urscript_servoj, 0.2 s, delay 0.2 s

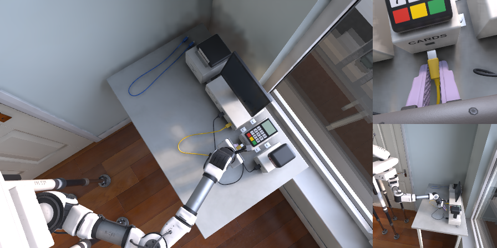R joints 51 97 -97 81 -97 55 30, 940 -95 50, 53 6 -85, 10 -100 -1, 14. Torso joints 601. Base. Camera 685 -113 1182, 9 19 -98, 89 -46 0
servoj([0.8874, 1.6874, -1.6873, 1.4193, -1.6968, 0.9661, 0.5154])
rq_move(223)
set_torso([0.601])
set_base([0.000, 0.000, 0.0000])

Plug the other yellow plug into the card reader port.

servoj([0.8564, 1.6806, -1.6846, 1.3661, -1.6852, 0.9693, 0.4878])
rq_move(237)
